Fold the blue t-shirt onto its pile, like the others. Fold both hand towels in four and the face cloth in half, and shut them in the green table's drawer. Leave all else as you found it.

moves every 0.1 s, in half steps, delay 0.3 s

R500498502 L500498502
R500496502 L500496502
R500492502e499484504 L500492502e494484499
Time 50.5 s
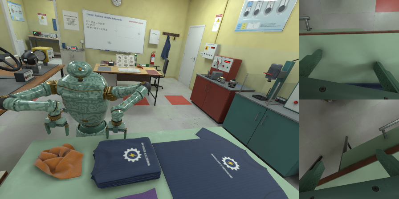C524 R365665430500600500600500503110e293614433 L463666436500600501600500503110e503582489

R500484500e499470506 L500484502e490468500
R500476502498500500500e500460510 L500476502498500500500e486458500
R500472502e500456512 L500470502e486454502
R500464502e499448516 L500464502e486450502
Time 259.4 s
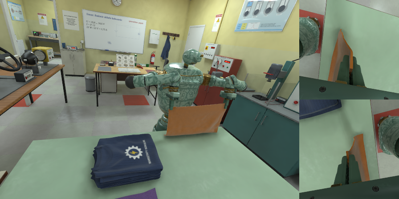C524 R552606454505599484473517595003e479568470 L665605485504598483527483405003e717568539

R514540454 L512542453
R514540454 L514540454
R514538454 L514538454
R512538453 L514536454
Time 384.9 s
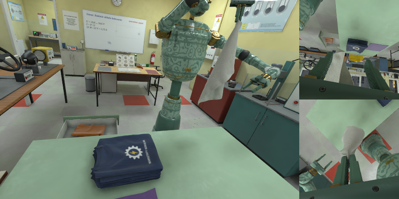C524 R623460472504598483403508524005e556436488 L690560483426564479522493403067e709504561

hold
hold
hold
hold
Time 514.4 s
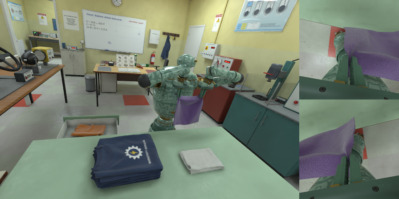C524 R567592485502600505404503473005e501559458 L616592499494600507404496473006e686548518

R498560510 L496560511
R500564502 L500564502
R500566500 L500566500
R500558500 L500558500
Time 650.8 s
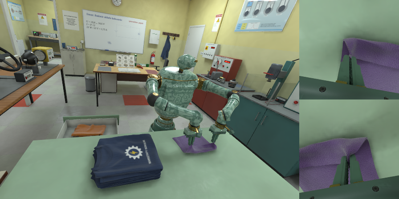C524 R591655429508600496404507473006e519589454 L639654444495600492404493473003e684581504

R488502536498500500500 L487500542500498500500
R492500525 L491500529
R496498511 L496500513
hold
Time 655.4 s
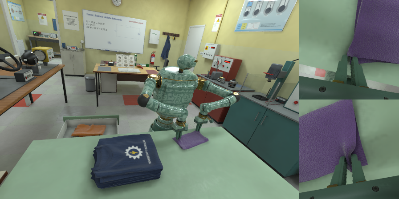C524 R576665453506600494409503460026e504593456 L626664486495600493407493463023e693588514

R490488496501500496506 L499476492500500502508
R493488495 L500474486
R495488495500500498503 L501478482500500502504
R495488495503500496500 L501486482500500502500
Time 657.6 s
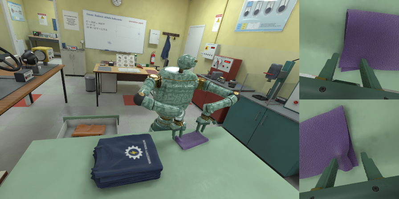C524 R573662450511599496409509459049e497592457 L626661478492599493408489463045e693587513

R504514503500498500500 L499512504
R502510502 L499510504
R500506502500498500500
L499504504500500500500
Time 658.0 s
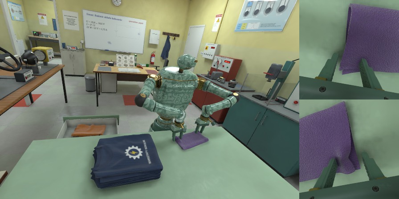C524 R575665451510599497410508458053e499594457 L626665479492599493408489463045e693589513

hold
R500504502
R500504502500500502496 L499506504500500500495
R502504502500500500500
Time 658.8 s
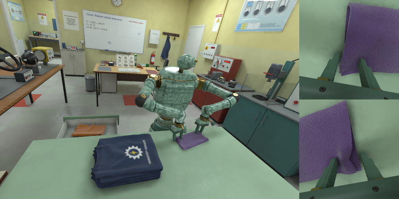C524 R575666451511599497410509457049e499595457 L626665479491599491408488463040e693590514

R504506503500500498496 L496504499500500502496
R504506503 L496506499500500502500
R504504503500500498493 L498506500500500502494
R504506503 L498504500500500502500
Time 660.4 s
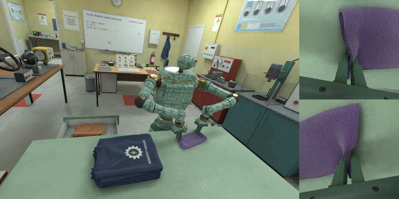C524 R579666453519598499411517457009e499597458 L622665478482598489409480463008e694591515

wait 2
R500498502 L500498498
R500486500 L500488498500502500500
R502472500500502502500 L499474494
R500462498500504502500 L499462492500502498500
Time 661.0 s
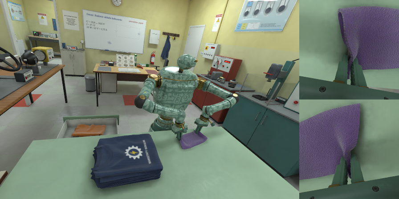C524 R580666453520598500412518457008e499597458 L622665478482598489409479463008e694591515

R501456496500504502500 L502456490
R501456496502504502500 L502456490500502498500
R501458496 L502458488500504498500
R501460494502504500500 L502460486502504498500
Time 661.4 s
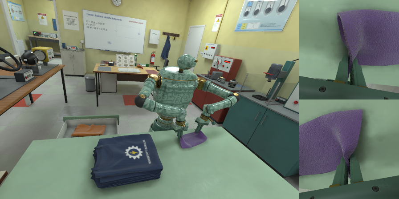C524 R580661453519598500411517458006e499595457 L622660477482598489409479464007e694589515

R499460494504504501500 L503460484502504498500
R501462492504504503500 L503460482502504498500
R502462490504504503500 L505462481502504498500
R502462490 L506462479504502499500
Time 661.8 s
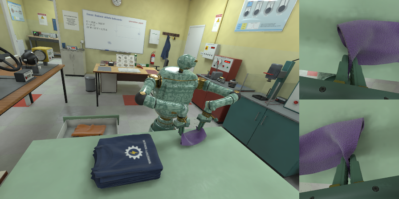C524 R580652452518598500410516461006e499590456 L623651474483598491408481466007e694583514

R500462490504504501500 L506462479504502499500
R500462490504504503500 L504462478502504498500
R500462488504504503500 L506464479502504498500
R502462490504504503500 L506462477502504498500
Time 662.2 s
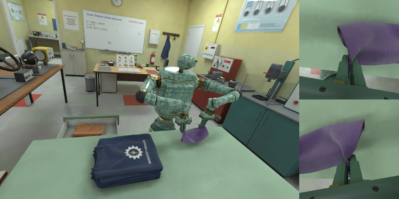C524 R580644449517599502409516463006e500585456 L624643470484598493407483467007e692578513

R502462490502504500500 L506462479
R502462490500504500500 L504462478500502498500
R500462488500506502500 L506462479500502498500
R500464488502506502500 L506462479
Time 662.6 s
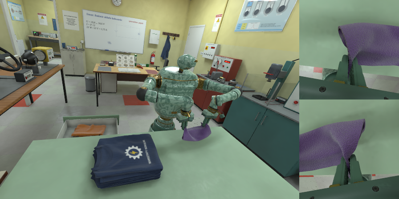C524 R581636447515599504407516466006e501581455 L625635465485599496406484469007e691574511

R502464488 L506464479500504500500
R502462488500504502500 L506464479
R502462488500506502500 L506462479498502498500
R502464488500506502500 L506464479498502498500
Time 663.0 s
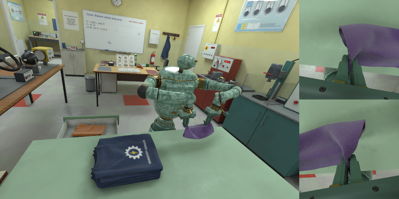C524 R581628444515599504406515469006e502576455 L626627460486599496406485470007e689569510

R502470490500504500500 L505470483
R501478494500504500500 L504478489
R500488498 L501488494
hold
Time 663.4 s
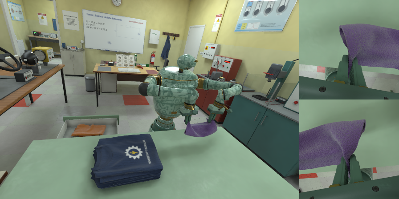C524 R581621441514599504405514472006e504571455 L627620455486599496405486472007e686565508

hold
hold
B499499500
B495495500
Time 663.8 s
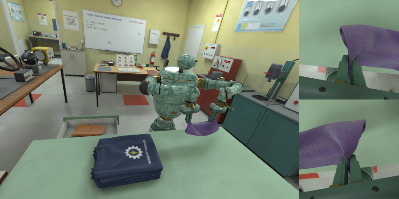C524 R581618440514599503405514473006e504570455 L628617454486599496405486473007e685563508

B488490500
B482485500
B476479500
B471475500
B466471500
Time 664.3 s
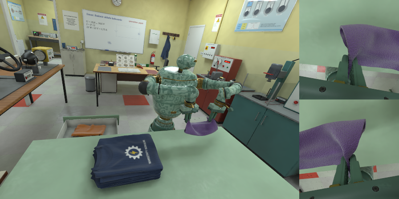C524 R579618442514599504405514473006e502570457 L625617455486599496405486473007e683563510

B462467500
B459464500
B457462500
B455461500
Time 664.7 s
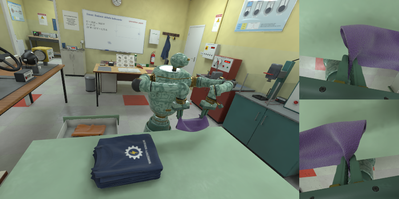C524 R566618451514599503405514473006e489570466 L612617464486599496405486473007e670563518

B454461500
B455461500
B456462500
B458464500
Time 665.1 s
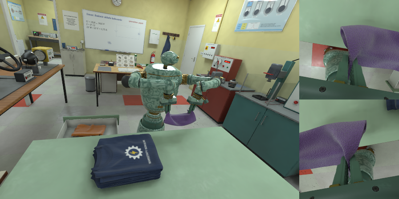C524 R546618464514599503405514473006e469570479 L592617477486599496405486473007e650563531

B461467500
B466470500
B470474500
B475478500
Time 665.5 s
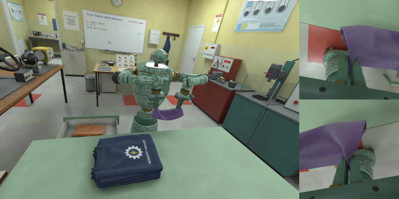C524 R525618477514599503405514473006e448570492 L571617491487599496405486473007e629563545

B481484500
B488489500
B494494500
B498496500
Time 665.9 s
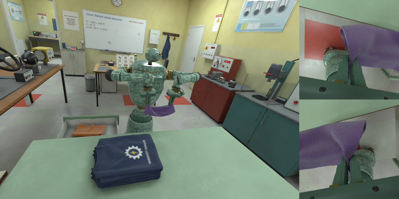C524 R511618487514599503405514473006e434570502 L557617500487599496405486473007e615563554

B500493500
B500485500
B499478500
B499471500
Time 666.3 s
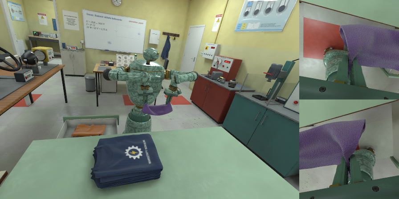C524 R507618489514599503405514473006e430570504 L553617503487599496405486473007e611563557

B499464500
B498458500
B498452500
L498498502 B498447500
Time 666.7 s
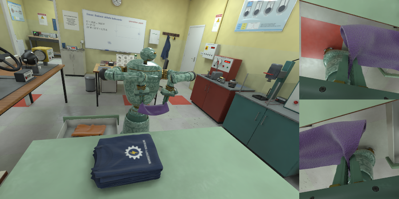C524 R498618487514599503405514473006e421570502 L545617501486599496405486473007e602563555

B498443500
B497440500
B497437500
B497435500
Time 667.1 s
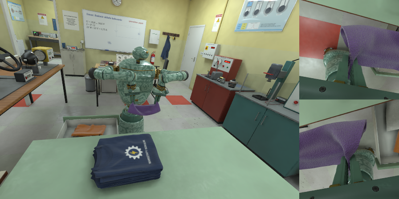C524 R479618483514599503405514473006e402570498 L525617496486599496405486473007e583563550

B498434500
B498433500
B497434500
B497436499
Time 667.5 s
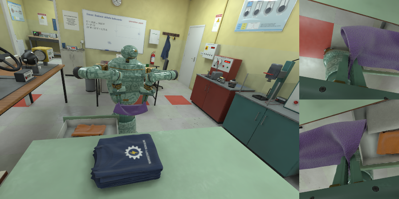C524 R454618477514599503405514473006e376570492 L500617490486599496405486473007e557563544

B497439499
B498442500
B498446500
B498451500
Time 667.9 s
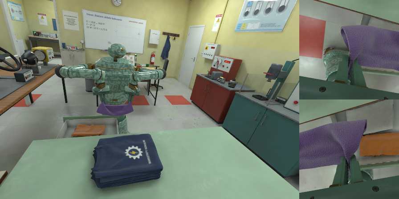C524 R426618470514599503405514473006e349570485 L472617483487599496405486473007e530563538

B498457500
B498463500
B499469500
B499475500
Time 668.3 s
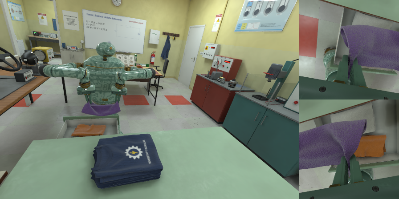C524 R404618465514599503405514473006e327570480 L450617478487599496405486473007e508563532

B499483500
B500491500
hold
hold
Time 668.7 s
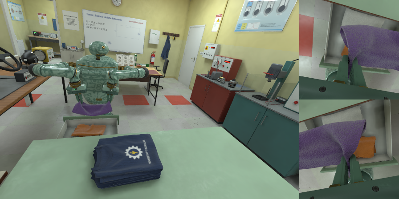C524 R390618462514599503405514473006e313570477 L437617475487599496405486473007e494563529

hold
hold
hold
hold
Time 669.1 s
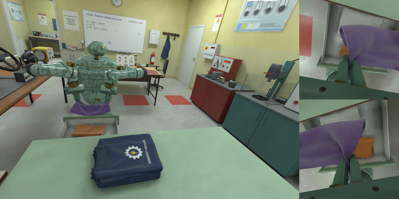C524 R388618461514599503405514473006e311570476 L435617474486599496405486473007e492563529

hold
R498510502 L498508502
R496522499 L496522499498500500500
R496536497498502500500 L494536499
R494544497496502499500 L494546499496500499500
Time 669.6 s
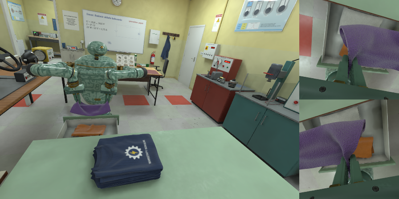C524 R388618461514599503405514473006e311570476 L435617474486599496405486473007e492564529

R494550499 L494550499
R494550499496502499500 L494552499496500497500
R496550499 L494550499
R496550499 L494550497496500499500
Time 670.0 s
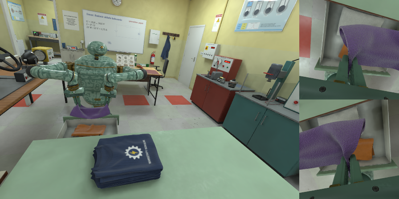C524 R388625461514599502405514473006e310574476 L434624474487599494405486473007e492567528

R496550499496500499500 L496550499496500499500
R498550500 L498550500496500499500
R498550500496502499500 L500550500496500499500
R500550500496502499500 L500552502496500499500
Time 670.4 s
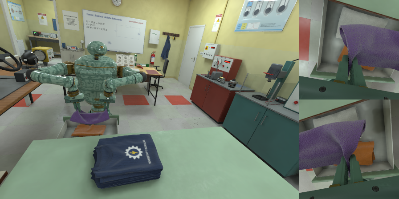C524 R387637460514599500405514473006e308581476 L432637473488599492405486473007e492575526

R500552500496502499500 L500550502496500499500
R500550502496502497500 L500550500496500499500
R500550500496502497500 L500550500494500497500
R498548500496502499500 L500548502
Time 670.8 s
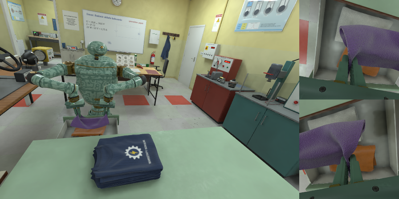C524 R386647460515599498405513473006e308586476 L432646473488599490405486473007e492579526

R500540502 L500540502496500499500
R500528502496500499500 L502530502
R500514502 L502514502498500500500
hold
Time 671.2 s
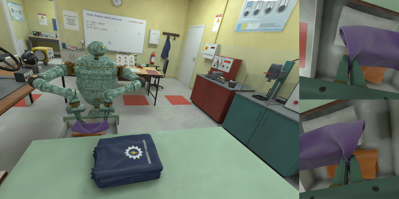C524 R386658460516599495405514473006e308592477 L432657473489599487405486473007e491585526

hold
R500500500500502500500
L500500500
R500506500 L500506500498500500500
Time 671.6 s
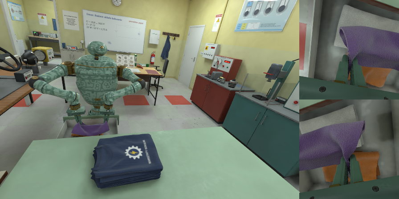C524 R386662460516599494405514473006e308594477 L432661473489598486405486473007e491588526

R500516500498500500500 L500516500
R500526498496502499500 L500526498496500499500
R501532496496502499500 L501532496496500497500
R501532494496502499500 L501532494496500497500
